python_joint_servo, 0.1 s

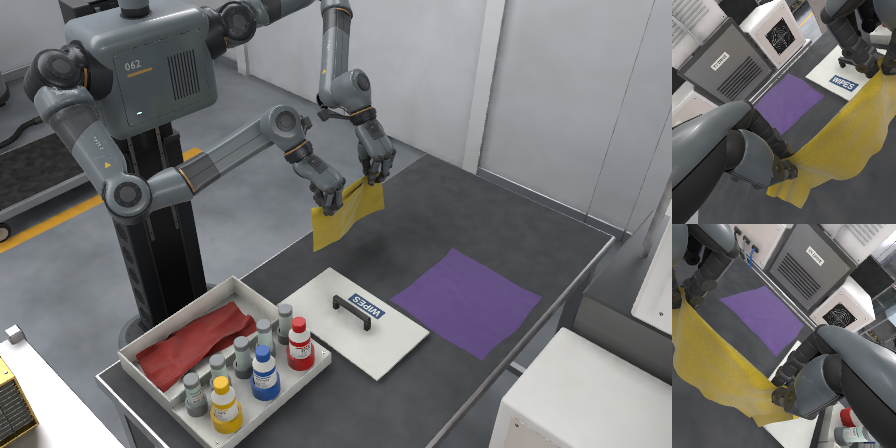R joints 49 10 -64 99 15 -89 65, 505 153 176, 1 0 -100, 96 28 1, 0, tips 15 35 123, 24 49 124, 6 50 124, -14 43 56. L joints 29 104 -59 135 38 -36 69, 486 313 171, 0 0 -100, -100 9 0, 0, tips 17 -36 125, 24 -50 125, 6 -49 125, -14 -43 56. Torso joints 731. Base. Camera 1355 -593 1039, -58 52 -63, 67 74 0
right.servo_j([0.855, 0.173, -1.110, 1.736, 0.262, -1.548, 1.141])
right.gripper.move(0.000)
right.move_thumb(0.015, 0.035, 0.123)
right.move_index(0.024, 0.049, 0.124)
right.move_middle(0.006, 0.050, 0.124)
right.move_ring(-0.014, 0.043, 0.056)
left.servo_j([0.502, 1.815, -1.021, 2.348, 0.661, -0.630, 1.208])
left.gripper.move(0.000)
left.move_thumb(0.017, -0.036, 0.125)
left.move_index(0.024, -0.050, 0.125)
left.move_middle(0.006, -0.049, 0.125)
left.move_ring(-0.014, -0.043, 0.056)
torso.move(0.731)
base.move(0.000, 0.000, 0.000)

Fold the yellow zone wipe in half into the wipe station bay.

right.servo_j([0.884, 0.261, -1.087, 1.852, 0.333, -1.600, 1.150])
right.move_thumb(0.020, 0.061, 0.113)
right.move_index(0.023, 0.037, 0.119)
right.move_middle(0.006, 0.039, 0.117)
right.move_ring(-0.013, 0.042, 0.057)
left.servo_j([0.559, 1.821, -0.986, 2.417, 0.736, -0.718, 1.202])
left.move_thumb(0.021, -0.066, 0.112)
left.move_index(0.023, -0.034, 0.118)
left.move_middle(0.006, -0.035, 0.117)
left.move_ring(-0.013, -0.042, 0.056)
